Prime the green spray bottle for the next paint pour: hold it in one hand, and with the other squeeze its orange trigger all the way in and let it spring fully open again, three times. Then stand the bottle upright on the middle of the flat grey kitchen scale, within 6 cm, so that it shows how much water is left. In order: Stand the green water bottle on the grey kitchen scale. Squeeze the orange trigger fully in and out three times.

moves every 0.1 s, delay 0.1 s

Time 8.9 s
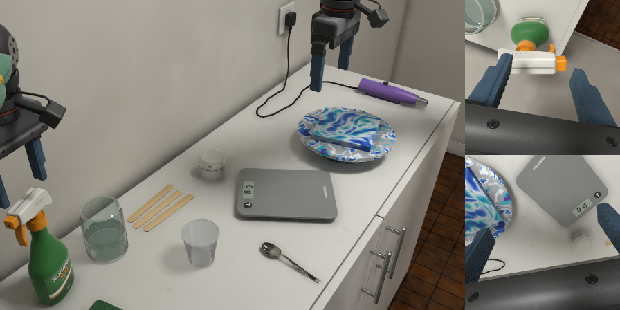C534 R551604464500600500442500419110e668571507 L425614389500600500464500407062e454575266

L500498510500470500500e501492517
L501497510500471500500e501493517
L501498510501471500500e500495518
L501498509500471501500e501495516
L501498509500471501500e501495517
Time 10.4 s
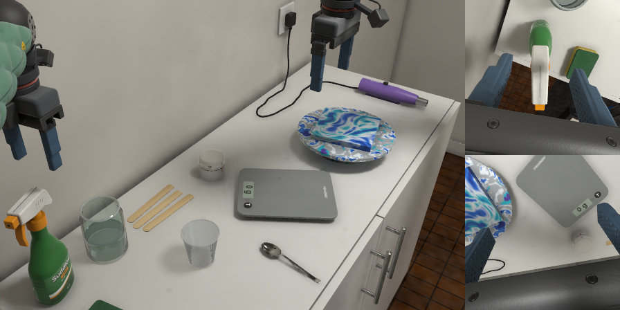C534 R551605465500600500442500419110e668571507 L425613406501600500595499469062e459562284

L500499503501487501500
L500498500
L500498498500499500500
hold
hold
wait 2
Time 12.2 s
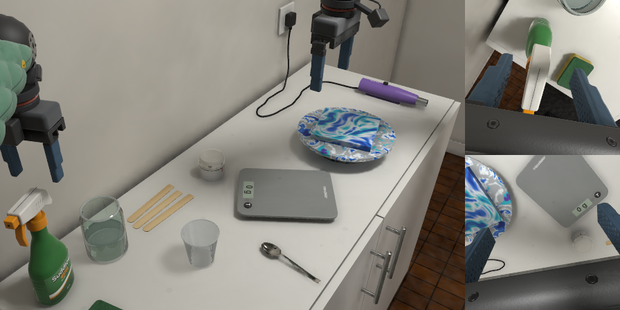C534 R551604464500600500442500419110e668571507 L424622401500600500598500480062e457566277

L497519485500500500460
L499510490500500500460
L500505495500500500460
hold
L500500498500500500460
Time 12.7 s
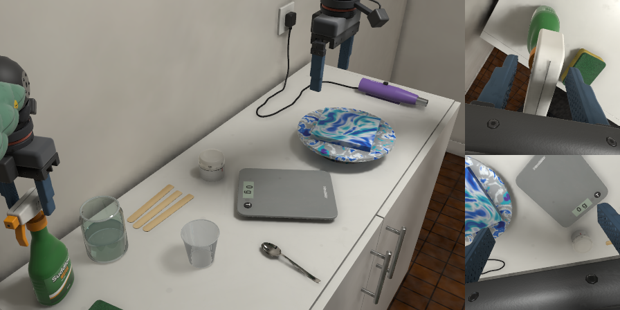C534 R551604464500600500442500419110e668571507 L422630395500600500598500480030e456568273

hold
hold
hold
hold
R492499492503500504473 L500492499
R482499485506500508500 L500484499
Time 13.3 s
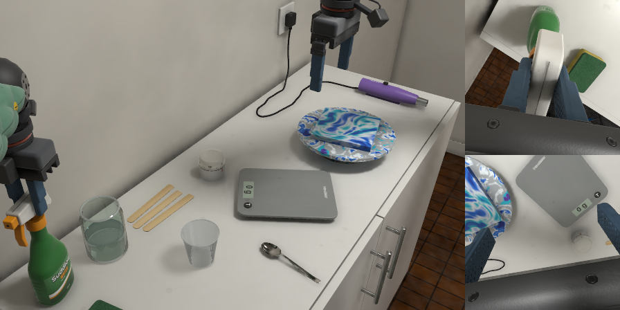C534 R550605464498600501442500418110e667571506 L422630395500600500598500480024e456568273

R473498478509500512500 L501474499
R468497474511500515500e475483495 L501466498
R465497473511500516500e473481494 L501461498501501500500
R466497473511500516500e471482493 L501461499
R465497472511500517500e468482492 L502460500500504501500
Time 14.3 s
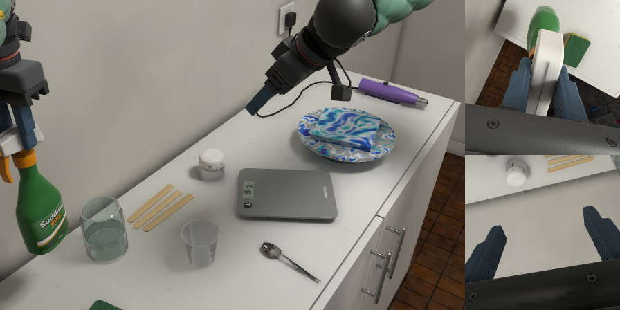C534 R513603437448576538442500419083e639551497 L427597398501600500594500467024e462557277

R467495473511500516500 L530487516500507501500e503494518
R467495473512500517500 L532492517500507501500e501496519
R467495472512499517500 L533496518500507500500e501498520
R467495472511499516500 L532497518500507500500e501498521
R467495472511500516500 L533497518500508500500e502497522
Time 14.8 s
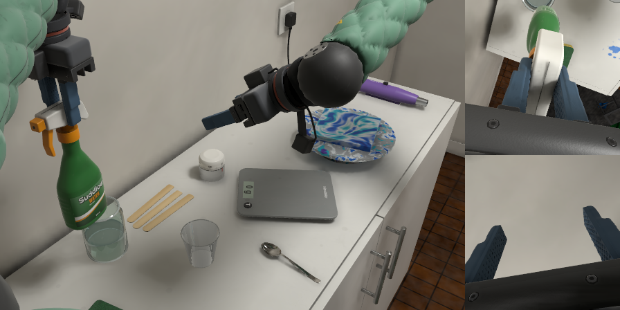C534 R495601423429549550442500418083e616542485 L443594408500600500589500455024e464553283

R468494472512500516500 L532496518500508500500e502497522
R469494472512500516500 L532497518500507500500e501499522
R470494473511500516500 L532497518500506500500e502499523
R475494477509499514500 L528497515500506500500e502499521
R482496483507499511500 L522497511500505501500
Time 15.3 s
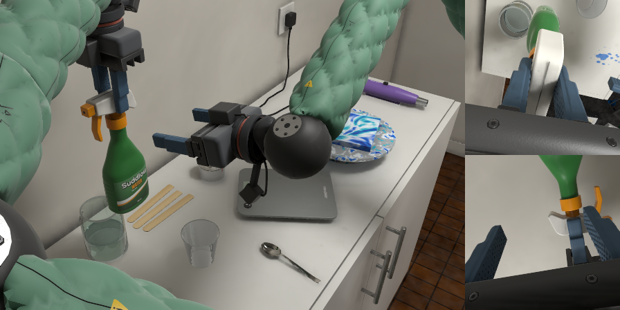C534 R478599408420517557442500418083e591537469 L459594417501600500583500444024e466550291

R492496491504500506500 L513496507
R499498496
hold
hold
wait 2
R502498501 L502497501
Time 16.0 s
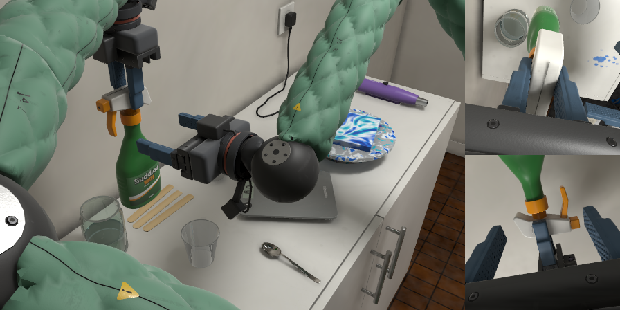C534 R475598406419511558442500418083e586537466 L461594419500600500582500442024e466549292

R503497502 L503497502
hold
hold
hold
hold
R490502508e494506503
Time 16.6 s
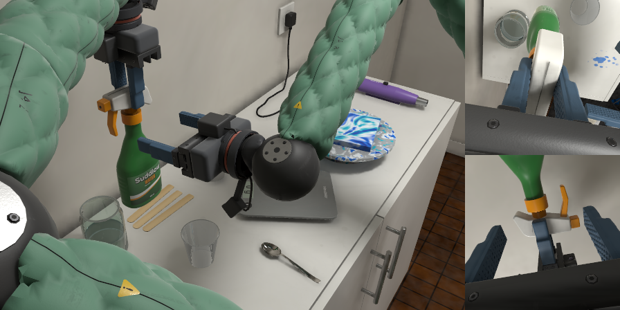C534 R476598406419511558442500418083e587537466 L462594419500600500582500442024e466549293

R478505516e492511506
R471506522e490516508
R469506524e489518509
R473503521500499500500e491515508
R480501516e492513507
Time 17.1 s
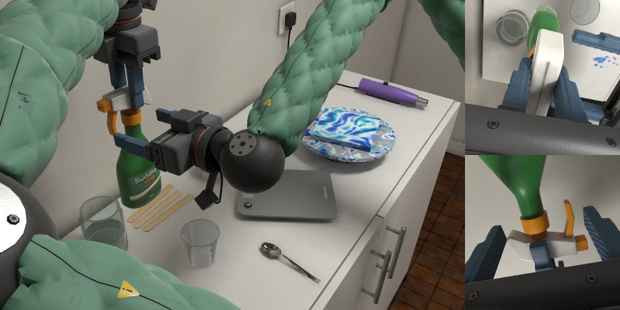C534 R462602416419511558442500419083e584542468 L462594419500600500582500442024e466549293

R488499510
R494499505
R499499502
R501499501
R502499501500500500460
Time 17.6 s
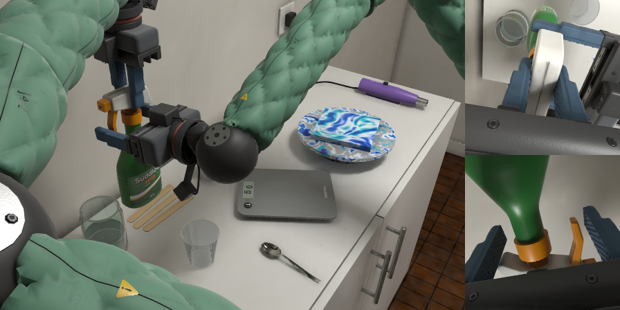C534 R456602419419511557443500418083e583544470 L462594419500600500582500442024e466549293

hold
hold
L501497499499500500500
hold
L502498500
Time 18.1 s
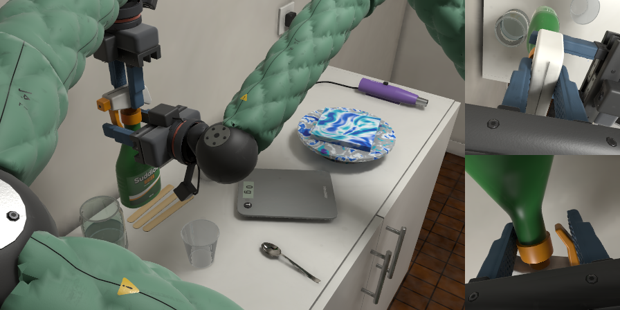C534 R456602420419511557443501418052e583544470 L462593419500600500582500442024e467549293

R501498499500500500529
hold
hold
hold
hold
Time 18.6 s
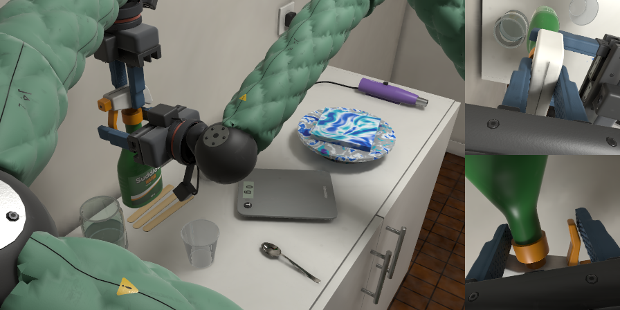C534 R456602419419511557442501418081e582544469 L462594419500600500582500442024e466549293

hold
hold
hold
R502498500500500500462
hold
hold
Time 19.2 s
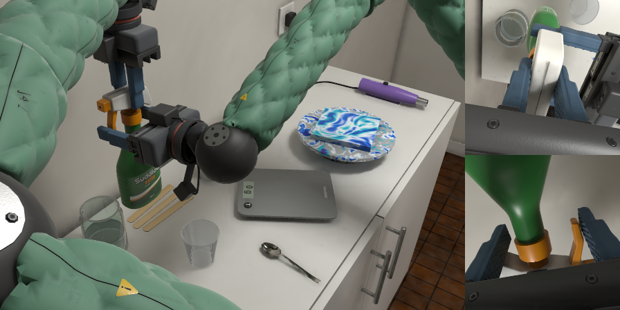C534 R456602419419512557442501418055e582544469 L462594419500600500582500442024e466549293

hold
hold
hold
R502498500500500501529
hold
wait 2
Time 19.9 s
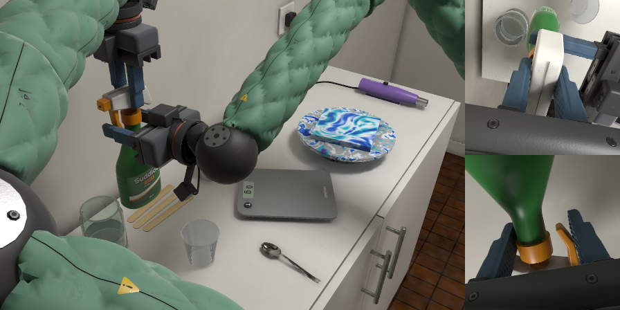C534 R456602419419511557442501418075e582544469 L462594419501600500582500442024e466549293

hold
hold
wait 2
R501498500500500500462
hold
hold
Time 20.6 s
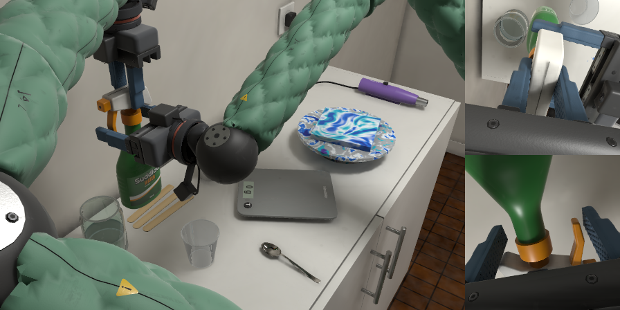C534 R456602419419511557442501418073e582544469 L462594419500600500582500442024e466549293

hold
hold
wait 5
R502497499
hold
hold
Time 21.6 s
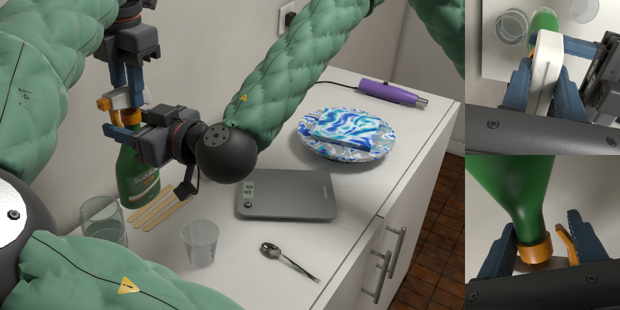C534 R456602419419511557442501418052e582544469 L462593419500600499582500442024e467549293

R502497500500500501529
hold
hold
hold
R508498496
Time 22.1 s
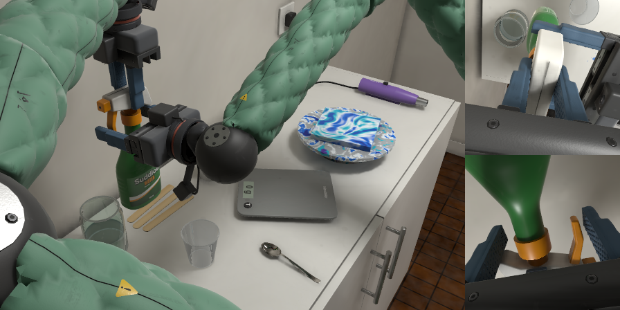C534 R456602419419511557442501418081e582544469 L462594419500600500582500442024e466549293

R519497488e501498499
R529495481e503494496
R535493476e504492495
R538492474e504492495 L508497504
R538493473e503492494 L520498511
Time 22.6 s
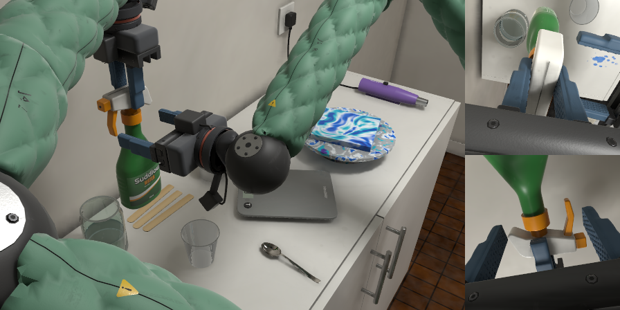C534 R471600409419511557443501418081e586538467 L463594419500600500582500442024e467549293

R539493474e502492493 L533499520
R540493474e502491492 L543499526
R536494476e500492492 L548500528
R529494479e499494493 L550501528
R519496486e498498497 L549500528
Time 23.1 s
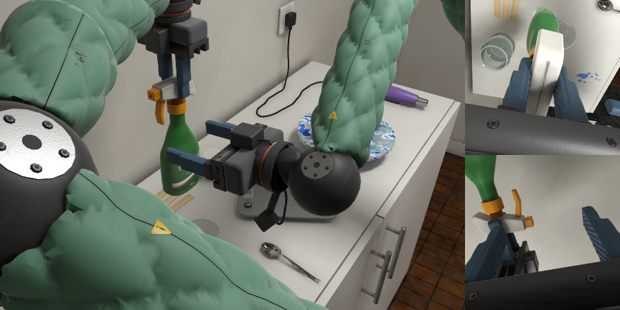C534 R489597396419510557443500418081e588532461 L484595433500600500582500442024e472545307

Re498501500 L549500529
L550500529
L548501528e516496539
L549501528e518496539
L550500527e520497540
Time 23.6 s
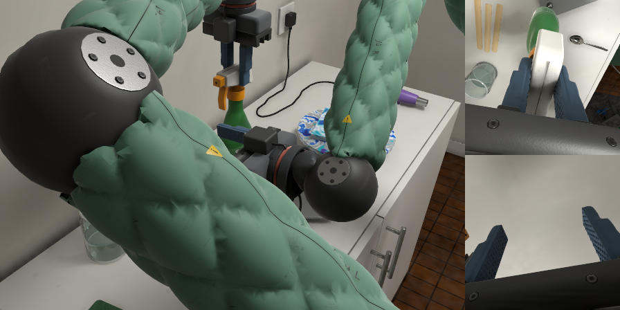C534 R491597395419511557442501418081e588531460 L510597449500600500582500442024e481540326

L549503527e520500540
L546509526e519503540
L541521524e515508538
L532534518e508514533
R500499498 L521540510e501517526
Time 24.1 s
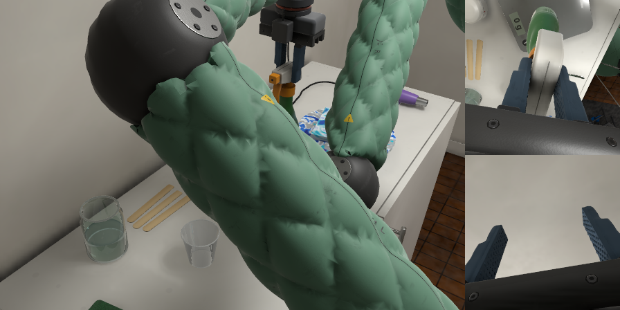C534 R492597395419511557442500418081e588531460 L533607463500600500582500442024e490541344

L510538503e496518518
L503532499e494517512
L500524498e494515509
L500515498e495512508
L501508498e496509506
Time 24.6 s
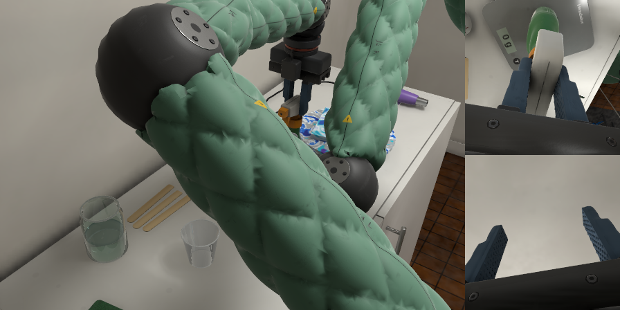C534 R491597395419511557442501418081e588531460 L535624464500600500582500442024e489546349

L501503498e497507505
Le497506504
hold
hold
L500498499
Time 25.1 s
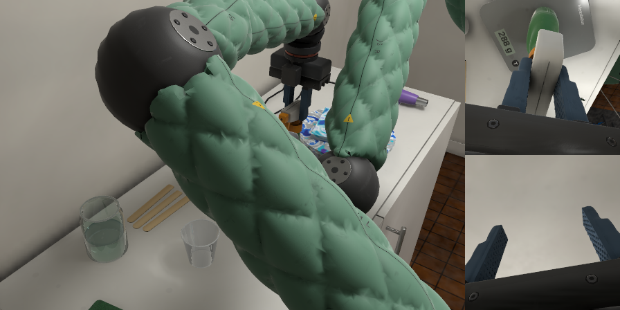C534 R492597395419511557442501418081e588531460 L536625464500600500582500442024e488547349

hold
hold
R500499497
R499499497
R499499497
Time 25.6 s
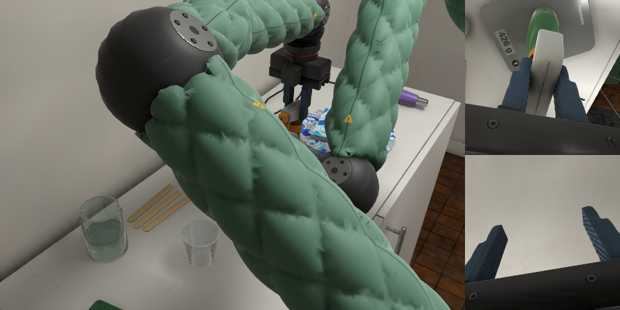C534 R491597395419511557442501418081e588531460 L536625464500600500582500442024e488547349

hold
hold
L500497498
hold
hold
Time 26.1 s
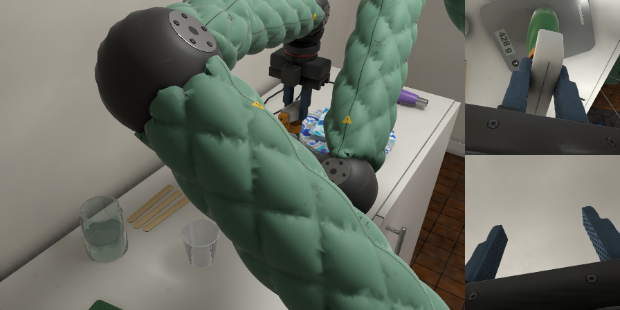C534 R491597395419511557442500418081e588531460 L536625464500600500582500442024e488547349

hold
L501498499500500500538
hold
hold
hold
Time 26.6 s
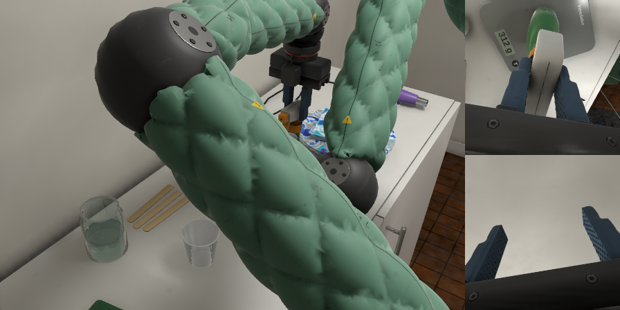C534 R491597395419511557442501418081e588531460 L536625464500600500582500442047e488547349

L500499498
hold
hold
L502490500
L504477503
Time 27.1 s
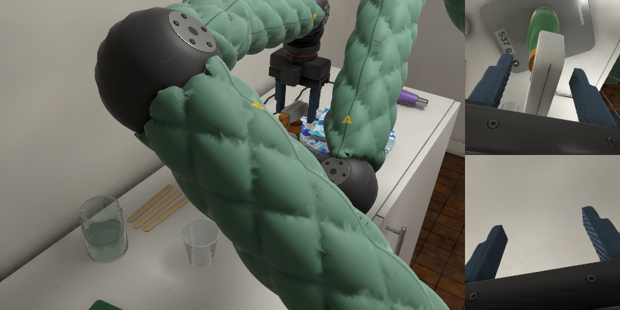C534 R491597395419511557442501418081e588531460 L536624464500600500582500442062e489547349

L506463506
L507452508e513490505
L507446509e516487505
L507446508
L507453507
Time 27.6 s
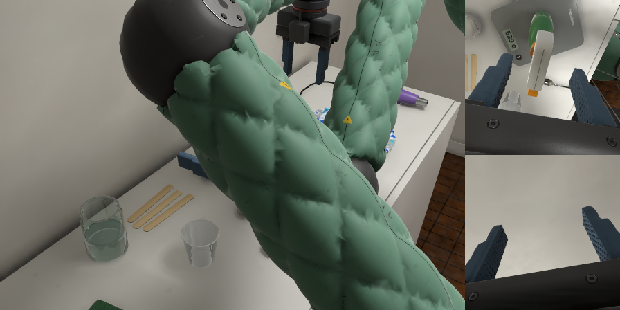C534 R491597395419511557442500418081e587531460 L539600469500600500581500442062e496539350

L505461506
L503476503
L502489500
hold
L500499498
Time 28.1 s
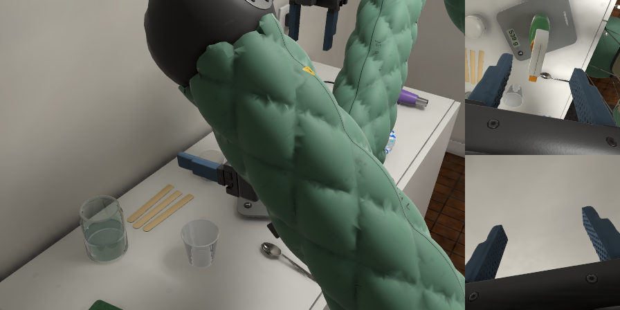C534 R491597395419511557442501418081e587531460 L541590471500600500582500442062e500537352

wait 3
L500498497
hold
L500498497
hold
hold
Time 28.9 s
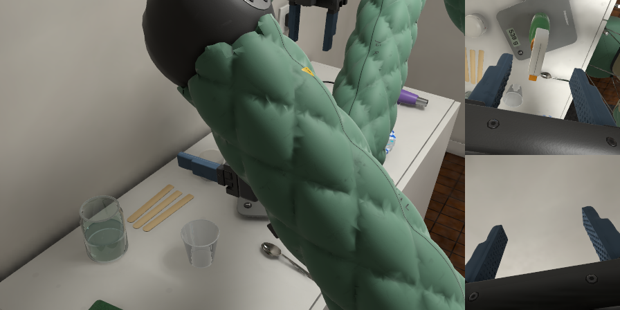C534 R491597395419511557442501418081e587531460 L540589471500600500582500442062e500537351

hold
hold
hold
hold
hold
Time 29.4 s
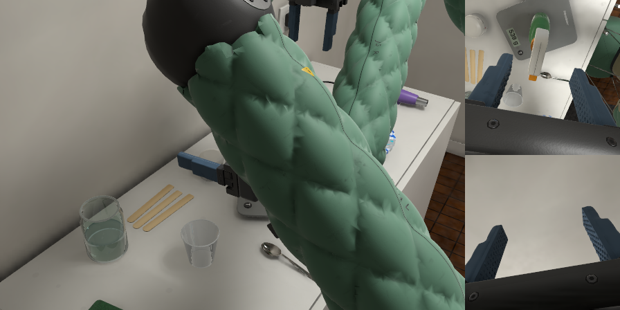C534 R491597395419511557442501418081e587531460 L540589471500600500582500442062e500537351

hold
hold
hold
hold
hold
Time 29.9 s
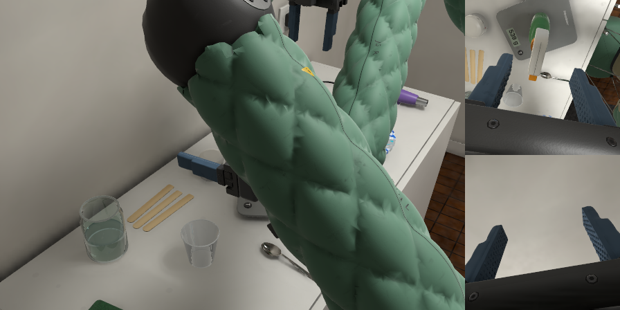C534 R491597395419511557442501418081e587531460 L540589471500600500582500442062e500537351

done
